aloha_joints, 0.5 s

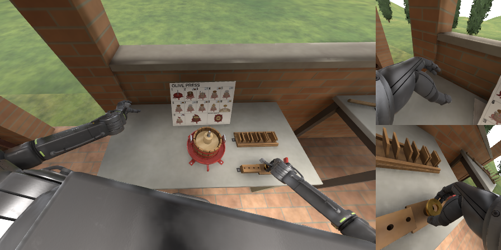R joints 4 56 -45 94 4 -55 95, 408 -401 52, 0 0 -100, 77 -64 0, 40, tips 13 10 105, 20 63 105, 5 63 105, -8 34 48, -18 34 44. L joints -6 72 -23 121 -5 -55 146, 496 381 282, 69 -29 -66, -44 -90 -7, 63, tips 13 -2 104, 20 -76 105, 6 -77 105, -8 -34 56, -18 -33 50. Torso joints 876. Base. Camera 122 14 774, 54 11 -83, 20 -98 0
[-0.106, 1.253, -0.397, 2.106, -0.095, -0.967, 2.552, 0.78, 0.013, -0.002, 0.104, 0.020, -0.076, 0.105, 0.006, -0.077, 0.105, -0.008, -0.034, 0.056, -0.018, -0.033, 0.050, 0.071, 0.983, -0.779, 1.636, 0.065, -0.962, 1.656, 0.50, 0.013, 0.010, 0.105, 0.020, 0.063, 0.105, 0.005, 0.063, 0.105, -0.008, 0.034, 0.048, -0.018, 0.034, 0.044, 0.876, 0.000, 0.000, 0.000]

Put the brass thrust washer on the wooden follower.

[-0.106, 1.253, -0.397, 2.105, -0.095, -0.967, 2.552, 0.77, 0.013, -0.002, 0.104, 0.020, -0.076, 0.105, 0.005, -0.077, 0.105, -0.008, -0.034, 0.055, -0.018, -0.033, 0.050, 0.059, 1.053, -0.751, 1.748, 0.120, -1.023, 1.646, 0.31, 0.014, 0.024, 0.103, 0.020, 0.057, 0.104, 0.005, 0.056, 0.104, -0.009, 0.035, 0.048, -0.018, 0.034, 0.044, 0.876, 0.000, 0.000, 0.000]
